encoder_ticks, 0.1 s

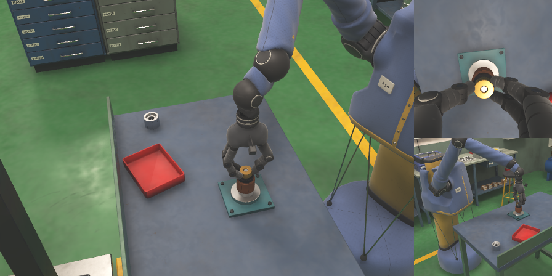R joints 145 5 -147 97 -35 49 -150, 791 -29 979, 0 0 -100, 85 -53 0, 26, tips 0 -25 175, 15 23 177, -15 24 177. Torso joints 465. Base. Camera 1359 667 1886, -40 -64 -66, -82 57 -5
3693,2101,377,3150,1654,2601,344,26,0,-25,175,15,23,177,-15,24,177,465,0,0,2048

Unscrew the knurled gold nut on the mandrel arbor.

3691,2104,381,3148,1647,2601,344,11,0,-5,167,15,7,171,-15,8,171,466,0,0,2048
